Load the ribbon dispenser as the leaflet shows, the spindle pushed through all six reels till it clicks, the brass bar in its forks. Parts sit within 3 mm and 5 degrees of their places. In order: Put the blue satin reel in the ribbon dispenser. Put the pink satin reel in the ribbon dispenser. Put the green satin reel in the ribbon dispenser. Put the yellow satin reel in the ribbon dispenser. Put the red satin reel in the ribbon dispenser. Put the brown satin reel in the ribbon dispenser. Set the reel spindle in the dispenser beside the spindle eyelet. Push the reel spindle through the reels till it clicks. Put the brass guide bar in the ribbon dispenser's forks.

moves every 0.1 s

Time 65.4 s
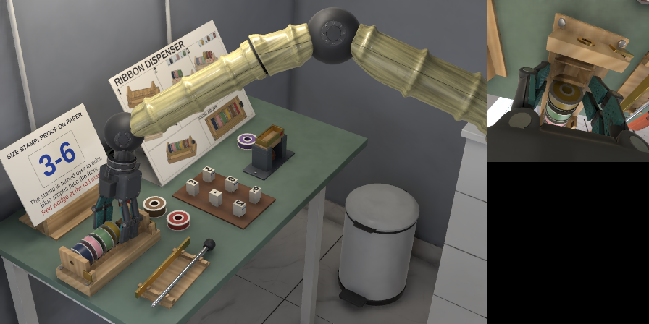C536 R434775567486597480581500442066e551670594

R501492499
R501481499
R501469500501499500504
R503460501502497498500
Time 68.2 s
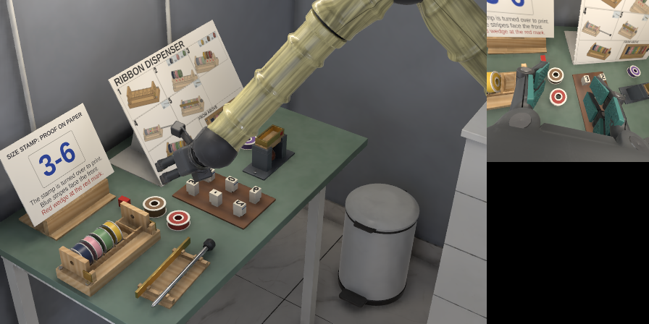C536 R470745584459565564584500554070e575620553

R503516504510486507500e496506466
R503519504510486507500e491511474
R502523503509486508500e487515488
R500526502508486509500e482519505
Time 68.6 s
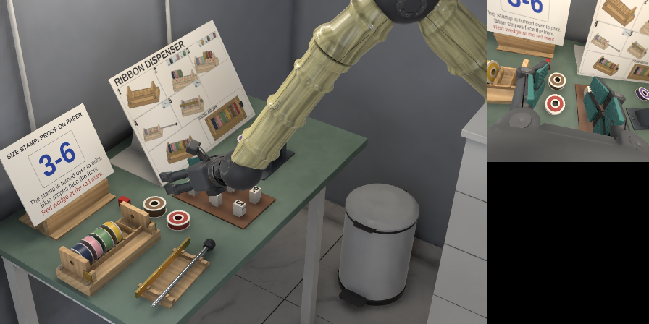C536 R471753586439551561571499571070e572624543

R500531502507486509500
R499533502507486509500
R499532500506488508500
R499526499504491507500
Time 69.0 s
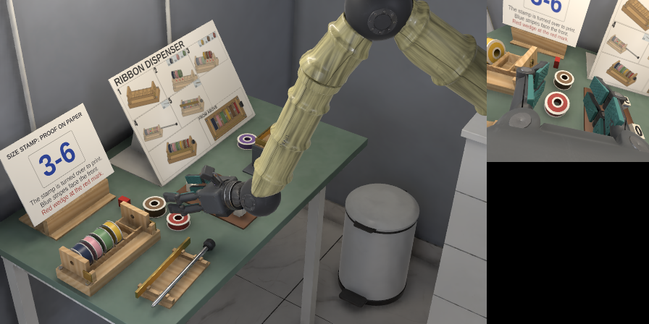C536 R470767587423537552556499583070e562635549

R500516500502495505500
hold
R501500501
R501499500
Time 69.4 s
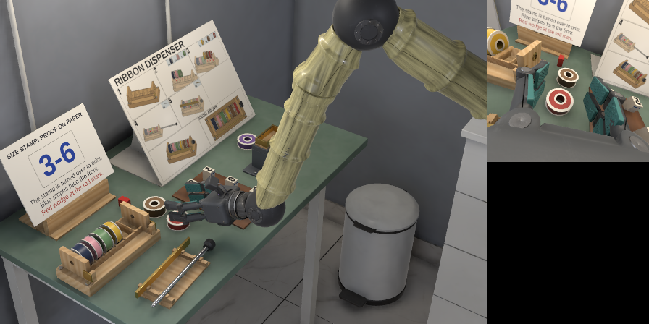C536 R470771587419532549552500585070e559640551

hold
hold
hold
R500499498
hold
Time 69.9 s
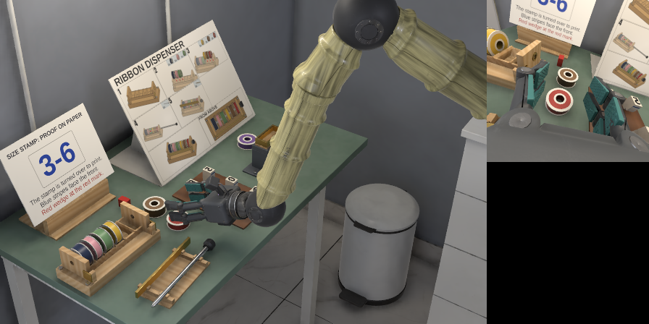C536 R470771586419532549552500585070e559640551

hold
hold
R498508501
R496515501
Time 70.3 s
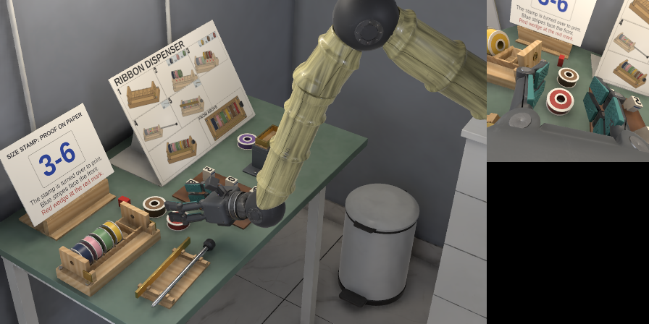C536 R470772586419532549552500585070e558641551

R496519501
R497518501
R498515501
R498512501e494511505
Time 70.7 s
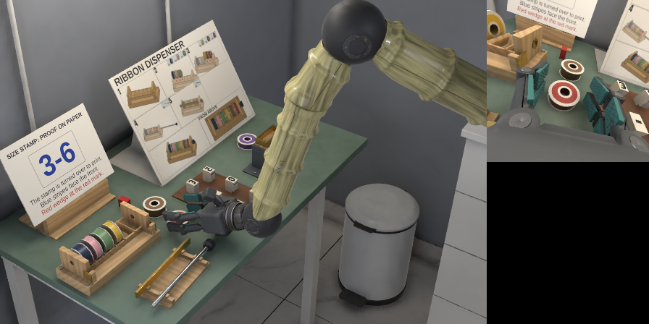C536 R469780587419532549552500585070e554648551

R499507500
hold
hold
R500499500500500500460
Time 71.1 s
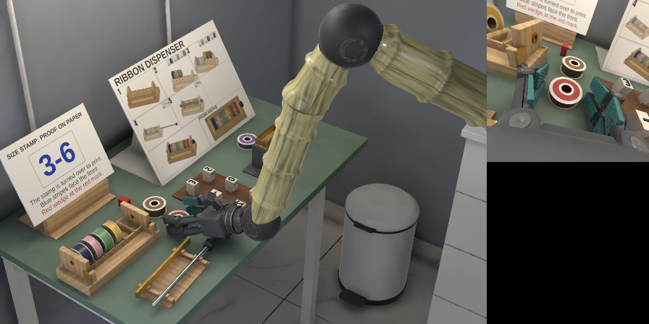C536 R468782587419532549552500585070e553649552

R500500500500500500460
R500500500500500500460
R501500499500500500490
R500500500500500500490
R500500500500500499490
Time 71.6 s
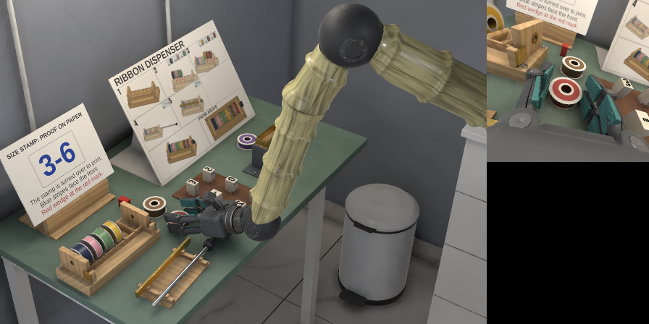C536 R468782587419532549552500585055e553649552

hold
hold
hold
hold
R500487500
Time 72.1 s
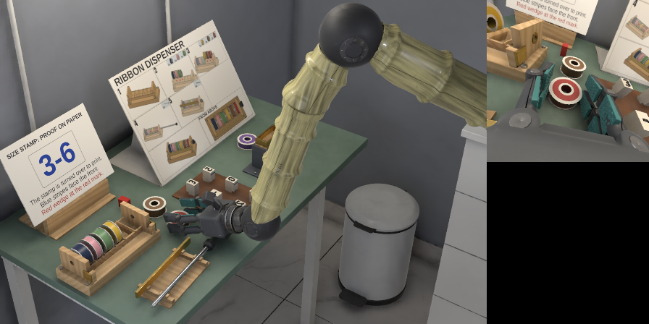C536 R468782587419533549552500585055e553649552

R500475500500501500500
R501469500499506499500
R503472500498513497500
R503477500497517496500
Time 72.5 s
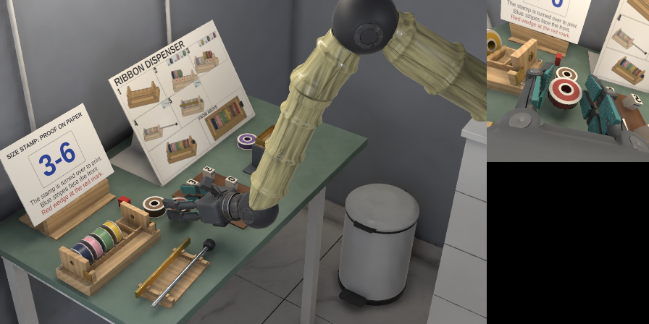C536 R469771587425535556559500581055e559640548

R504481501497518496500e511486480
R505484501496519496500e509489485
R504486500495519496500e507491489
R504487499495518496500e505494495
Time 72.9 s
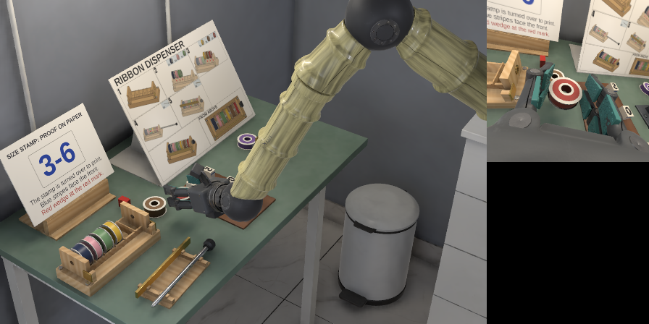C536 R471764588444543571579501562055e563635541

R504487499496518496500e504495502
R505487500495519496500e502496509
R505488499495519497500e500498514
R504489499495519498500
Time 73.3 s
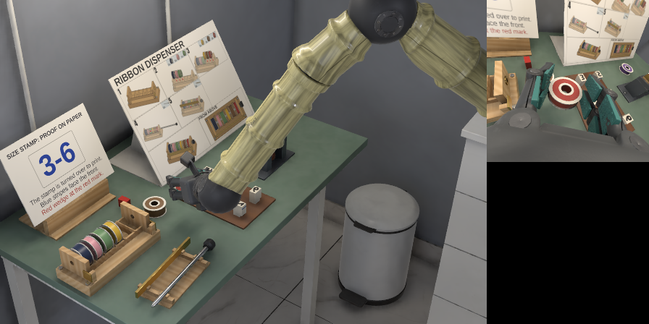C536 R473758588467550580592500538055e564633544

R504490499494518498500
R503490500494518498500
R503490500495519499500
R502491499495519499500
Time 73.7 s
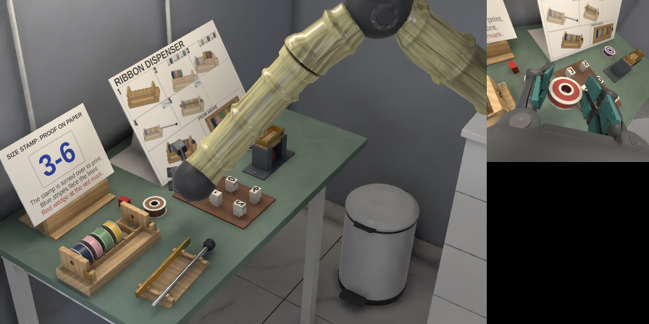C536 R474754588491558581599500511055e563634551

R502491499494518500500e495507516
R502491500494518500500e495507517
R502491500494518500500e494508515
R500492497495518501500e494509512
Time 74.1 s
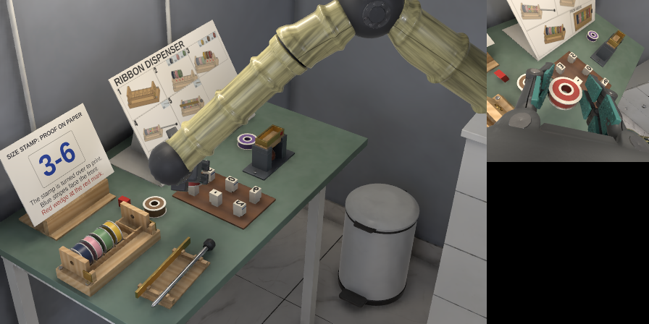C536 R475750587512565575599500484055e561637557

R499492497495518501500
R500492498495518501500
R500493499495518502500
R499494498495518503500
